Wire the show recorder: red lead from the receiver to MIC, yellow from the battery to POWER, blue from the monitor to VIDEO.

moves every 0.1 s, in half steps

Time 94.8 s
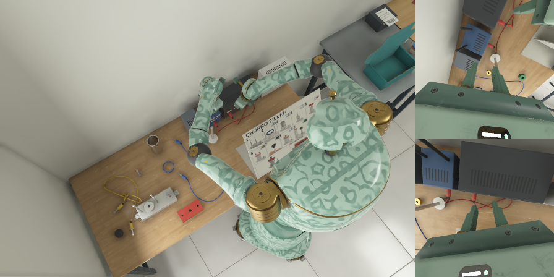C568 R519873447477596517558500581033e596791443 L485850430496600507563508423033e475798353

R528456520501466498500 L531470529500554497500
R528456520501464498500 L534466532500556497500
R529456521501464498500 L534466532500556497500
R529458521500464500500 L534466532500554497500
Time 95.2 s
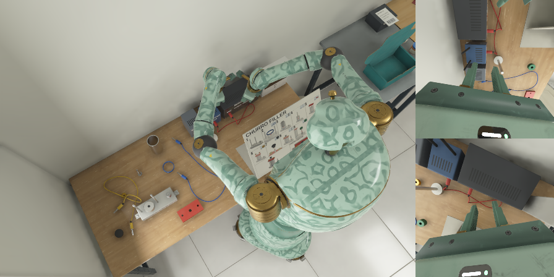C568 R525864451473596512535498594033e606786448 L492844437501600507527507404033e480795360

R530458524498462499500 L535464533501554498500
R531458522500462497500 L535464533500556500500
R530460524501462498500 L534466532498552499500
R528464520500464500500 L531468529498548499500
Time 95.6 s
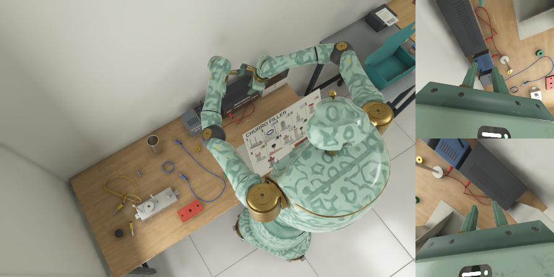C568 R531855456471596504508498600033e615782450 L499836444505600505489506401033e489789368

R523472516500472500500 L525474523500538500500
R515480511500482500500 L518482516500526500500
R506490505500490500500 L510488507500514500500
R503496502
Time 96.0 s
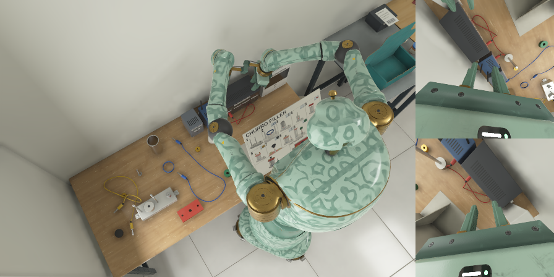C568 R533852458471596501496498600033e619781451 L502833447506600504472505404033e495785372

hold
hold
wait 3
R500498497
hold
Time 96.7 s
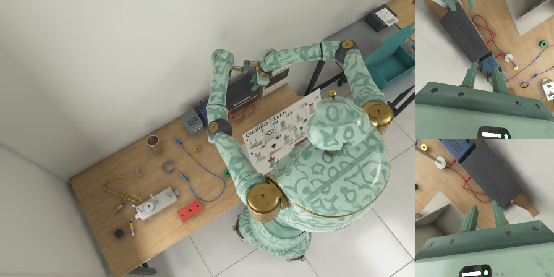C568 R533852458471596501496498600033e619781451 L502833447506600504472506404033e495785372

hold
R501500498
B500502501
B501507504
B501515507
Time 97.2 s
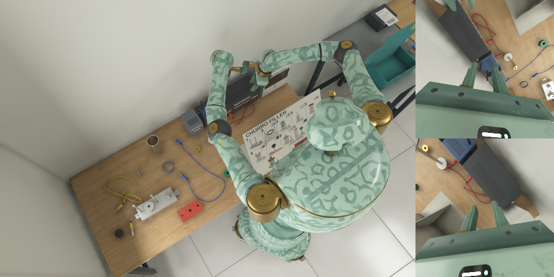C568 R532852457470596500495498600033e617781451 L500833445506600504473505404033e493785371

B502523511
B503530515
B503537518
B503543521
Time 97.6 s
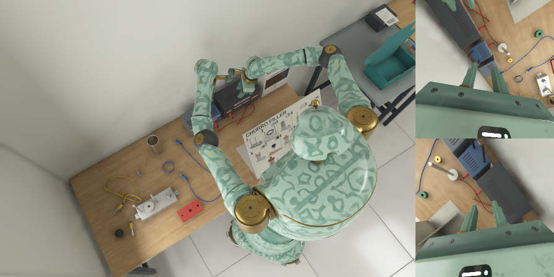C568 R514852448471596499491498600033e602781446 L483833434505600504477505403033e482785361

B504550524
B504555527
B505560530
B505562531
